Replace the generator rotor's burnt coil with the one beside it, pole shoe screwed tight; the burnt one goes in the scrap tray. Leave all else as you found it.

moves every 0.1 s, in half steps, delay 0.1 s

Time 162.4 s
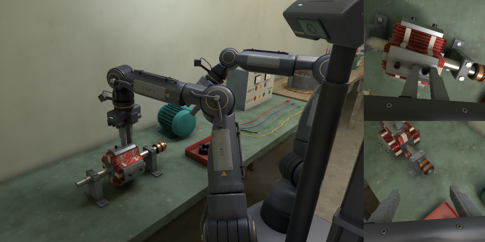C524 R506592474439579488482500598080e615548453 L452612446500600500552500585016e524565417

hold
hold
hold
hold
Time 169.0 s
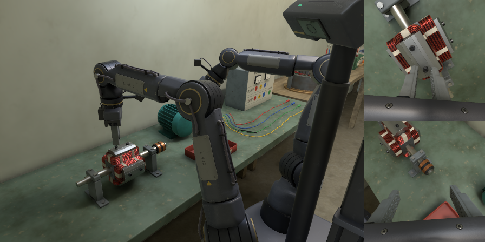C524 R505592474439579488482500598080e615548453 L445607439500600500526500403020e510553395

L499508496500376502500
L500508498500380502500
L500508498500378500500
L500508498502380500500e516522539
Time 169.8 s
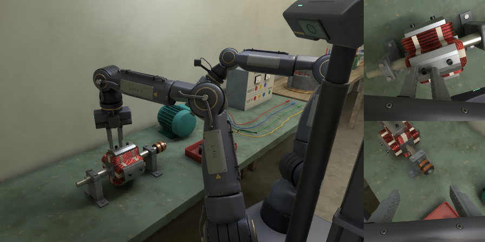C524 R506592474439579488482500598080e615548453 L444611438500600500590500543020e517560410

L502504498500386502500
L502502498500426500500e505520527
hold
L498500498500496500500
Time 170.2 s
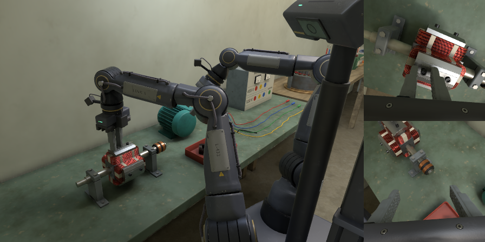C524 R506592474439579488482500598080e615548453 L444612438500600500545500589020e519564416

L500498498
L500498498500500500480
hold
hold
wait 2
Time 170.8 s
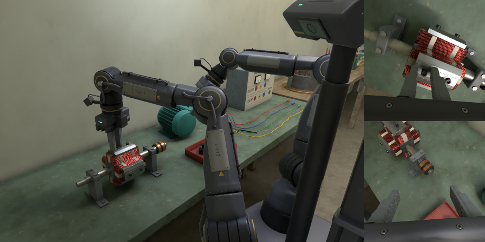C524 R506592474439579488482500598080e615548453 L444612438500600499545501589014e519565417

hold
L502498500502508500500
L502498498500548500500
L502498498500592500500
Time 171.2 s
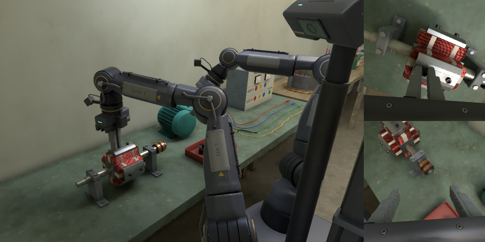C524 R506592474439579488482500598080e615548453 L444612438500600500549500587008e519565416

L502498498500618500500
L502498498500622500500
L502498498500622498500e485480467
L502498500500622498500
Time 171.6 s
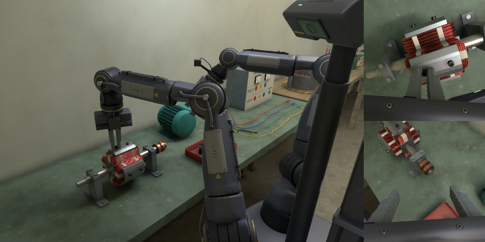C524 R505592474439579488482500598080e615548453 L444612438499600500597501525008e517560409

L502498500500624498500
L502498500500622500500
L502500498500622500500
L502500498500622498500e481488468
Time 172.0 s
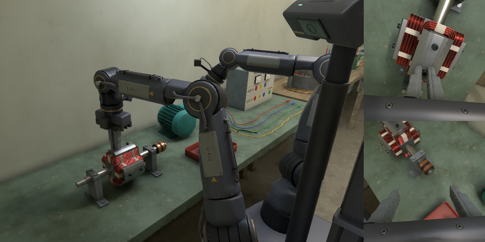C524 R505592474439579488482500598080e615548453 L444612438499600499581500441008e514556402

L502500498500620498500
L502500498500620498500
L502500498500620500500
L502500498500618500500
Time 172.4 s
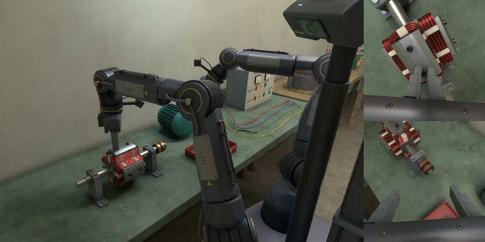C524 R506592474439579488482500598080e615548453 L444612438500600500507500400008e510553395

L502500498498618500500e481498480
L502500498498620500500
L502500498498624500500
L502500498500620498500
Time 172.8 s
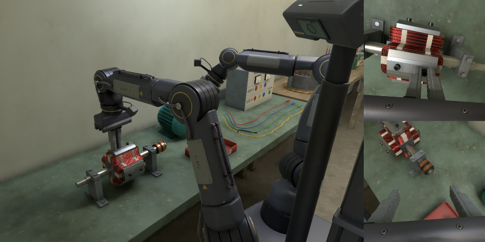C524 R506592474439579488482500598080e615548453 L444612438499600500429499430008e506552389

L502500498500620498500
L502500498500622500500e484500487
L502500498500620500500
L502500498498620500500
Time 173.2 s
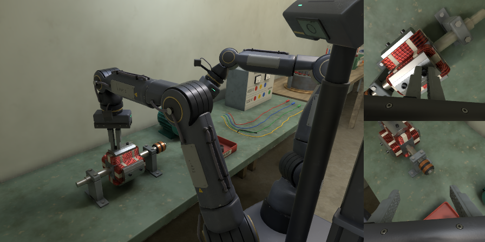C524 R505592474439579488482500598080e615548453 L444612438499600500400499508008e502552385

L502500498498620500500
L502500498500620500500
L502500498500618498500
L502500498500620498500
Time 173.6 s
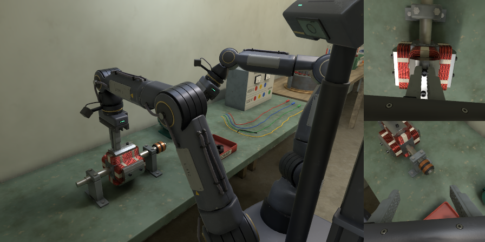C524 R505592474439579488482500598080e615548453 L444612438499600500442500581008e499552381

L502500498500620500500e489502492
L502500498500622500500
L502500498500622500500
L502500498500612500510
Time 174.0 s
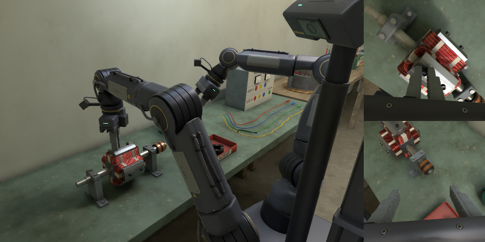C524 R505592474439579488482500598080e615548453 L444612438500600500523500597008e496553379

L502500498500574500509
L502500500500530500500
hold
L502498500500500500500
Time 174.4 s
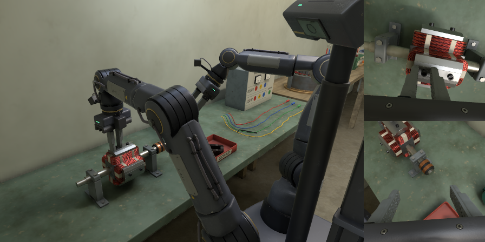C524 R506592474439579488482500598080e615548453 L444612438499600500562500578017e494553377

hold
L500498498
hold
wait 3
L502498498500452500500
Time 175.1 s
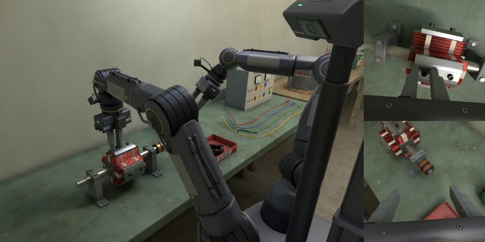C524 R505592474439579488482500598080e615548453 L444612438500600500562500579017e494553377

L502498498500404500500
L502498498500380500500
L502498500500380500500e517496517
L500498500500380500500
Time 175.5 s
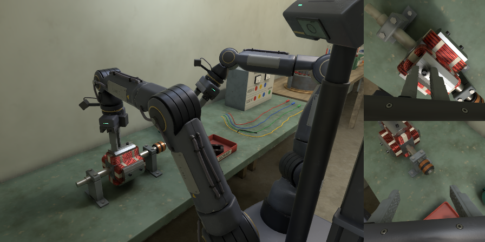C524 R505592474439579488482500598080e615548453 L444612438500600500502500600017e495553378

L502498500500380500500
L500498498500378500500
L502498498500380502500
L502500498500380502500e519498518
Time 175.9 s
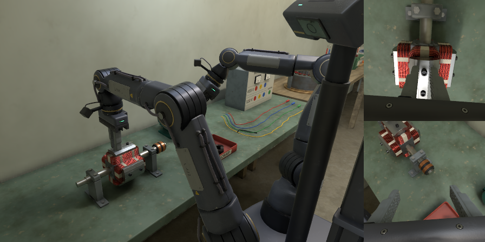C524 R505592474439579488482500598080e615548453 L444612438500600500426500567017e498552381

L502500498500378500500
L500498498502378500500
L500498498500380500500e519500522
L502498498500378500500
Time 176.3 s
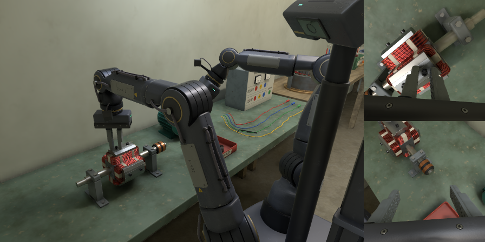C524 R505592474439579488482500598080e615548453 L444612438500600500401500486017e502552385

L502498500500380500500
L500498498500378500500
L500500498500378500500e522506528
L500498498500378502500
